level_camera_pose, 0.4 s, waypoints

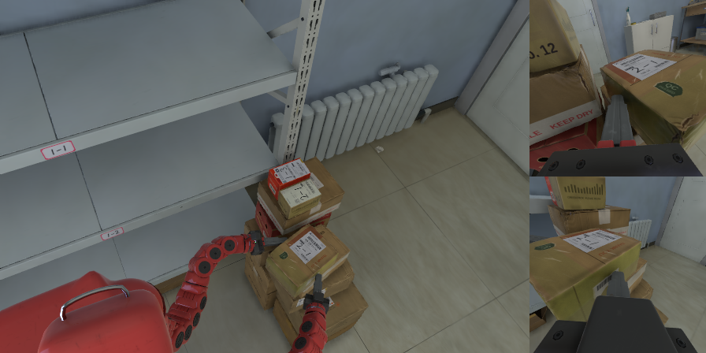R 297 1433 598, 19 32 93, 98 3 -22, 0. L 177 1431 739, 92 29 25, 23 11 -97, 0. Camera 2189, 6 81 58, 100 -7 0
R574858400519532593598503478000 L544858435592529525523511403000

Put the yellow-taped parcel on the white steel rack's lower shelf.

R572854402517531594598503481000 L546854433593529523521510403000
